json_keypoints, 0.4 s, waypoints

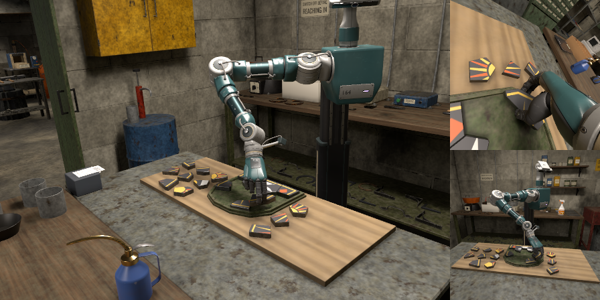R 395 -408 69, -1 0 -100, 100 -4 -1, 41, tips 15 16 125, 23 71 126, 6 74 125, -10 43 56, -22 42 51. Base. Camera 1536 -539 636, -95 2 -32, 4 100 -6
{"arm": {"points": [395.4, -408.0, 189.3, 364.2, -406.6, 69.5, 425.3, -409.2, 69.2], "thumb": [15.4, 16.3, 124.6], "index": [23.5, 71.3, 125.6], "middle": [5.8, 73.6, 125.4], "ring": [-10.0, 43.1, 56.0], "little": [-22.1, 41.6, 50.7]}, "base": [0.0, 0.0, 0.000]}

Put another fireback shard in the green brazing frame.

{"arm": {"points": [394.5, -408.1, 182.1, 371.5, -408.1, 62.1, 417.9, -409.2, 62.2], "thumb": [17.6, 54.3, 112.6], "index": [21.6, 53.2, 120.7], "middle": [5.3, 52.9, 118.0], "ring": [-10.1, 43.3, 56.0], "little": [-21.6, 41.7, 51.0]}, "base": [0.3, 0.7, 0.000]}
